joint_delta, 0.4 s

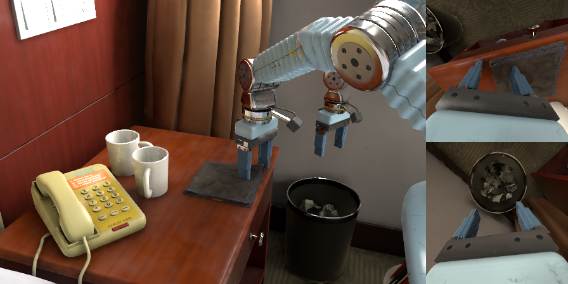R joints 29 27 -13 115 -22 28 15, 381 -472 440, 0 -1 -100, 58 82 -1, 80. L joints -32 61 5 71 -24 62 24, 535 -125 529, 0 0 -100, 43 91 0, 62. Torso joints 250. Camera 364 702 1007, 28 -85 -44, -95 -32 1

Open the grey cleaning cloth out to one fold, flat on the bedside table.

L499500500497501505499454
